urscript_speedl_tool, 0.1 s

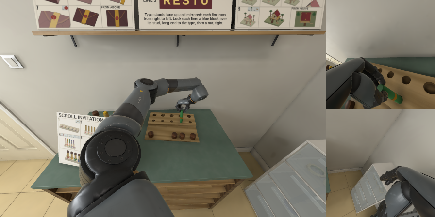R 515 205 55, 0 100 0, 79 0 61, 96, tips 17 -13 122, 29 106 123, 6 107 125, -18 107 121. L 144 502 635, -1 100 0, 78 1 -62, 13, tips 17 -33 123, 25 -62 124, 6 -64 124, -13 -40 65. Base. Head 52 37. Camera 636, 0 60 80, 100 0 0

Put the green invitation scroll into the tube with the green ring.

speedl(in_tool([0.000, 0.000, 0.000, 0.00, 0.00, 0.00]), a=5) # right
rq_move(0) # right
set_thumb([0.000, 0.000, 0.000]) # right
set_index([0.000, 0.000, 0.000]) # right
set_middle([0.000, 0.000, 0.000]) # right
set_ring([0.000, 0.000, 0.000]) # right
speedl(in_tool([0.001, -0.001, -0.064, 0.00, 0.00, 0.00]), a=5) # left
rq_move(255) # left
set_thumb([0.000, 0.000, 0.000]) # left
set_index([0.000, 0.020, -0.007]) # left
set_middle([0.000, 0.018, -0.008]) # left
set_ring([0.000, -0.001, -0.012]) # left
set_base([0.000, 0.000, 0.00])
set_head([0.00, 0.00])
